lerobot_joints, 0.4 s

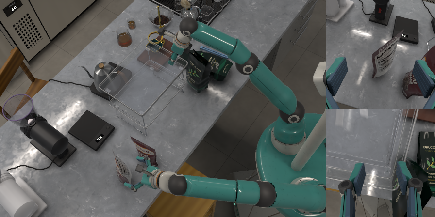R joints 11 31 27 -25 98 10, 544 -463 317, 27 -16 -95, -53 -85 -1, 49. L joints -15 50 43 10 36 -28, 778 21 277, 72 -49 -49, -52 -85 9, 96. Torso joints 527. Camera 610 506 1572, 1 -50 -87, -99 12 -8
{"right_j1.pos": 10.9, "right_j2.pos": 31.0, "right_j3.pos": 27.5, "right_j4.pos": -24.5, "right_j5.pos": 97.6, "right_j6.pos": 9.5, "right_grip.pos": 51, "left_j1.pos": -14.6, "left_j2.pos": 50.2, "left_j3.pos": 42.6, "left_j4.pos": 9.9, "left_j5.pos": 36.5, "left_j6.pos": -28.4, "left_grip.pos": 100, "t1.pos": 526.8}

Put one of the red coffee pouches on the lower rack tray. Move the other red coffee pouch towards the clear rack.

{"right_j1.pos": -1.2, "right_j2.pos": 34.0, "right_j3.pos": 29.7, "right_j4.pos": -29.6, "right_j5.pos": 95.9, "right_j6.pos": 19.9, "right_grip.pos": 55, "left_j1.pos": -11.0, "left_j2.pos": 59.0, "left_j3.pos": 37.2, "left_j4.pos": 34.1, "left_j5.pos": 24.6, "left_j6.pos": -56.7, "left_grip.pos": 100, "t1.pos": 526.8}
